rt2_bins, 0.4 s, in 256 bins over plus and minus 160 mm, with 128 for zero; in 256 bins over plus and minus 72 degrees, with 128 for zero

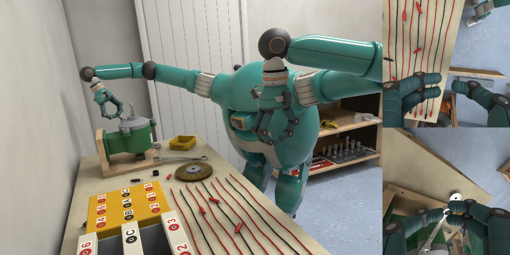R 365 -579 979, -28 29 -91, -96 -13 25, 4, tips 0 -12 129, 12 11 131, -12 7 132. L 456 280 1018, 0 0 -100, -92 38 0, 14, tips 0 16 130, 12 -15 131, -12 -15 131. Base. Camera 1065 579 1282, -69 -66 -29, -66 74 -12

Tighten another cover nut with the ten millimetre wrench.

0 127 123 129 128 128 128 255 128 128 128 128 128 128 128 128 128 128 128 128 128 128 128 227 128 128 128 128 128 128 128 128 128 128 128 128
